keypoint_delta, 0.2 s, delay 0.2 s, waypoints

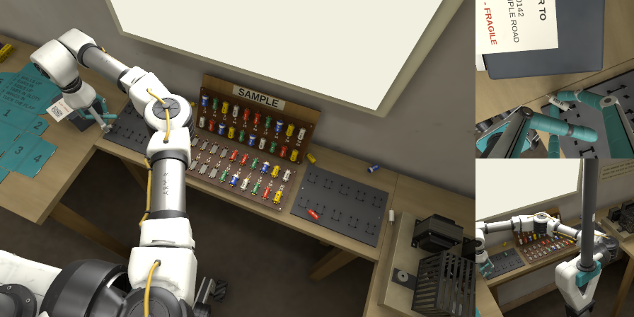R -456 859 573, 3 100 1, 97 -3 22, 38, tips 0 53 154, 10 5 199, -11 5 199. Base. Camera 873, -2 88 47, 100 2 0

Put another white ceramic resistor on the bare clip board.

R500492501514499501486501495t500500500i488499496m512499496 B500500500
